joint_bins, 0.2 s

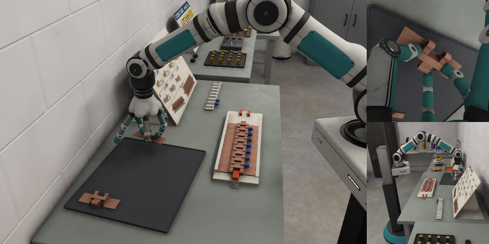R joints 26 49 74 -3 58 -149, 642 -298 65, -2 -4 -100, -57 82 -2, 40, tips 0 -28 146, 102 -34 138, 17 24 147, -16 22 146, -102 -33 138. Torso joints 712. Base. Camera 632 745 703, -9 -86 -50, -99 11 -2

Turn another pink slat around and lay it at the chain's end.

137 111 159 130 117 182 41 128 128 128 128 128 128 128 128 128 128 128 128 128 128 128 128 128 128 128
